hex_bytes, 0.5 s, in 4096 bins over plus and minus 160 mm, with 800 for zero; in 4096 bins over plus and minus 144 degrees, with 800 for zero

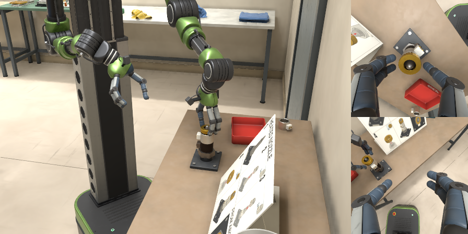R -145 506 1143, 40 77 -50, -78 0 -62, 73, tips 0 -46 146, 12 45 147, -12 45 147. L 106 623 1156, 2 100 -7, -42 7 90, 57, tips 0 38 145, 12 -36 146, -12 -36 146. Base. Camera 765, 0 45 89, 100 1 0

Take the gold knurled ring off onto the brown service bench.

80080580280080080069C8008008008008008008008008007FC7FC7F7805838B608C6800800800800800800800800800800800800
